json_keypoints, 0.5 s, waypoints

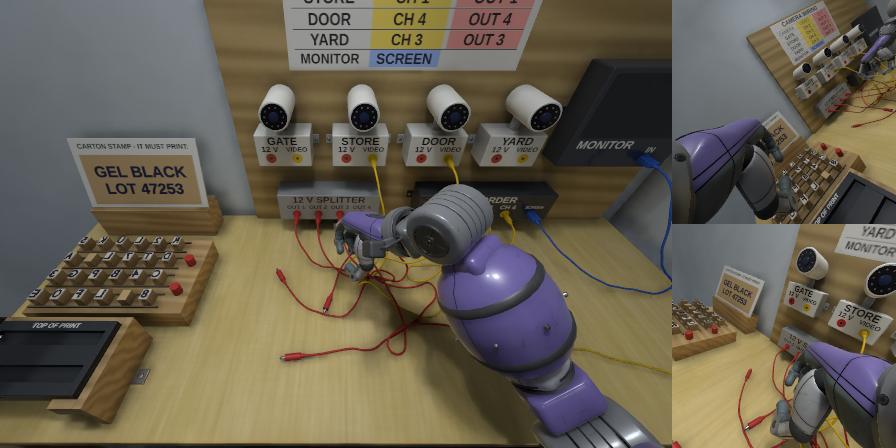R 491 -14 136, -2 31 -95, 93 34 9, 12, tips 17 28 107, 17 67 108, 6 43 74, -10 40 66. L 379 459 223, 35 -14 -93, -86 34 -38, 13, tips 17 -27 106, 17 -67 108, 6 -43 74, -10 -40 66. Base. Head 0 43. Camera 177 0 514, 74 0 -68, 0 -100 0
{"right": {"points": [493.8, -50.6, 250.0, 476.2, -19.5, 134.3, 506.3, -8.4, 137.2], "thumb": [17.0, 27.7, 106.7], "index": [17.2, 66.9, 108.0], "middle": [5.9, 43.0, 74.1], "ring": [-9.8, 39.9, 65.6]}, "left": {"points": [337.1, 475.8, 333.9, 364.9, 464.1, 216.6, 392.9, 453.0, 228.9], "thumb": [17.1, -27.5, 106.2], "index": [17.4, -66.7, 107.9], "middle": [6.4, -43.3, 73.8], "ring": [-10.2, -40.2, 65.7]}, "base": [0.0, 0.0, 0.000], "head": [-0.001, 0.742]}

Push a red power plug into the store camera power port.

{"right": {"points": [546.6, -28.2, 213.6, 498.5, -10.7, 103.8, 518.2, 15.2, 104.2], "thumb": [17.1, 27.8, 106.7], "index": [17.1, 67.3, 107.9], "middle": [5.9, 43.1, 74.4], "ring": [-9.8, 40.4, 65.0]}, "left": {"points": [337.2, 475.6, 333.4, 365.0, 463.9, 216.2, 392.9, 452.9, 228.4], "thumb": [17.1, -27.4, 106.2], "index": [16.9, -66.6, 107.7], "middle": [6.4, -43.2, 73.8], "ring": [-10.2, -40.2, 65.8]}, "base": [0.1, -0.2, 0.000]}
